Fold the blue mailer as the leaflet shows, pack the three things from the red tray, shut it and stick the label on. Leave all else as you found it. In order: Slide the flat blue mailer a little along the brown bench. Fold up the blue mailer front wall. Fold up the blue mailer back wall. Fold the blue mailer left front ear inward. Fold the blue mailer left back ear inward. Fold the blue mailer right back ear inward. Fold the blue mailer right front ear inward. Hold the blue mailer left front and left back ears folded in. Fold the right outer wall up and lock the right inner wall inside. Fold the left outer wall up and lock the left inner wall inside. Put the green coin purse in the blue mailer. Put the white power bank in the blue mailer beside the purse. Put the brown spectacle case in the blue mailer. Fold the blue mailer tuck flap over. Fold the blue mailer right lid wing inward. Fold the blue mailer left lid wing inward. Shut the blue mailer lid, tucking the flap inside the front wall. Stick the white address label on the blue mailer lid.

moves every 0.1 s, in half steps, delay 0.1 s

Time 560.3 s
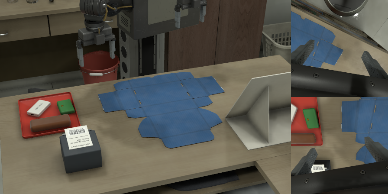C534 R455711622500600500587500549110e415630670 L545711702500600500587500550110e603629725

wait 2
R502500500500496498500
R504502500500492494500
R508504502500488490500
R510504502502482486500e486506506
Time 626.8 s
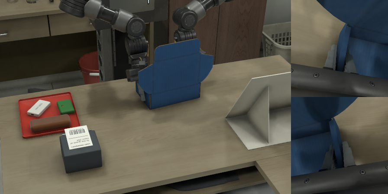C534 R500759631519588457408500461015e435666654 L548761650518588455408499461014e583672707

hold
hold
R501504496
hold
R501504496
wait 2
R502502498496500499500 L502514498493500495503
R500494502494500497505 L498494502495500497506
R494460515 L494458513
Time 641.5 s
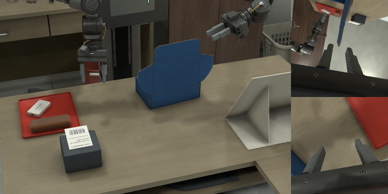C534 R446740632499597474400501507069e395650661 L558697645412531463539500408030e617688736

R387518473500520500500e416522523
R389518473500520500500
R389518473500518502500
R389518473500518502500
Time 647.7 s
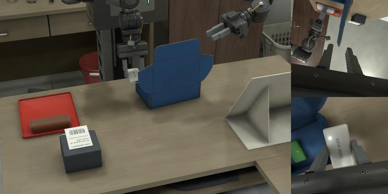C534 R491737641507597475404500474052e429647661 L558697645412531463539500408030e617688736

R586518521500484498500
R562532514500488498500
R533552508
R512566502
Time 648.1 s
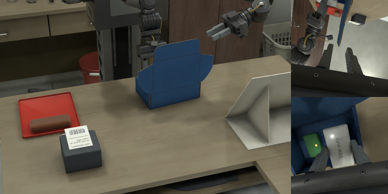C534 R509741645510597477408500462052e445651662 L559697645412531463539500408030e617688736

R502576502
R500574500
R498560500
R500540500
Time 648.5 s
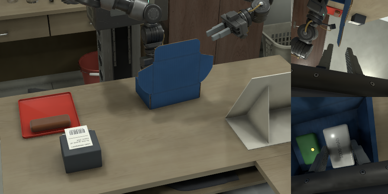C534 R510755645510597477408500461052e449661660 L558697645412531463539500408030e617688736

R498522500
R498512500498500500510
hold
hold
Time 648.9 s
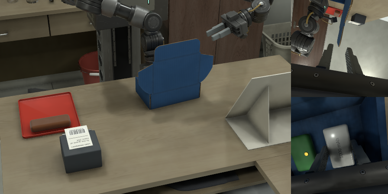C534 R510761645510597476408500461052e449666659 L558697645412531463539500408030e617688736

hold
hold
hold
hold
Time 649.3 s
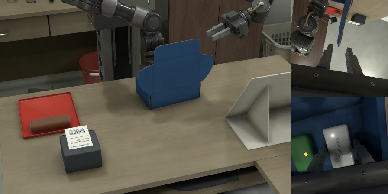C534 R510761645510597476408500461062e450666659 L558697645412531463539500408030e617688736

hold
R500456500
R498414500500498500500
R491394495500496500500
R479410491502492502500
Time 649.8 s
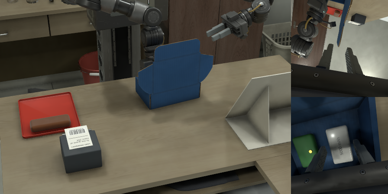C534 R510753645510596476408500461062e448660660 L558697644412531463539500408030e617688736

R459432477503482506500
R437456466503474508500
R417478457505466509500
R407488452505462509500
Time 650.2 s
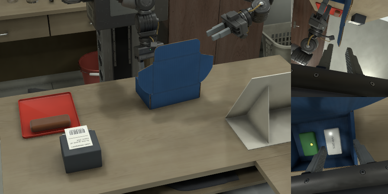C534 R503739641510597478413498451062e438651661 L558697645412531463539500408030e617688736

R400492449505458509500e419486495
R400494449506458511500
R400494449506458511500
R402496449506458511500
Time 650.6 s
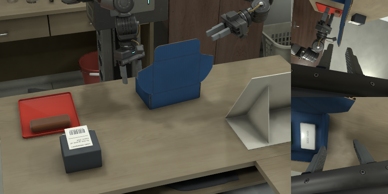C534 R484737631508598485430495429062e422648659 L558697645412531463539500408030e617688736

R400496447503458510500
R400498449503458510500e447508499
R400502449504458512500e455512498
R400508449506458511503e463518495
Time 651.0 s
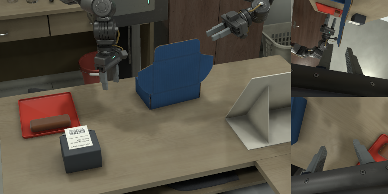C534 R464736621505599490454493411062e410648659 L558697645412531463539500408030e617688736

R402514449506458511500e471520494
R400522449504458512500e473528492
R402524449504458512500e481526493
R400524449504460512500e491524491
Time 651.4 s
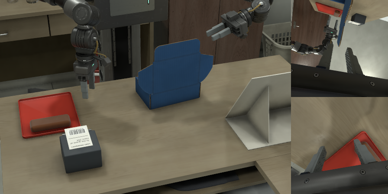C534 R444739610500600494482494402065e403653658 L558697645412531463539500408030e617688736

R402522449504460512500e495526491
R402522449504458512500e499530490
R402522449505458509500
R409522452503460510500e512536484
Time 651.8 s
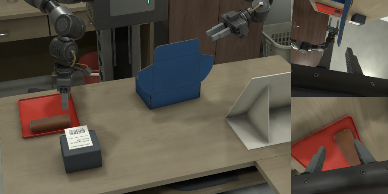C534 R424744600494600496510497401065e401658656 L558697645412531463539500408030e617688736

R441514470501474508500
R478506489501490504500
R500498498
hold
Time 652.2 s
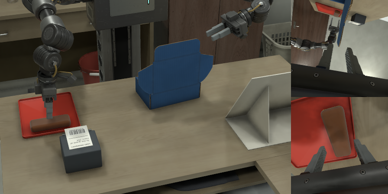C534 R411747593490599497529500404065e403663655 L558697644412531463539500408030e617688736

hold
R500528500
R500552500
R500562502
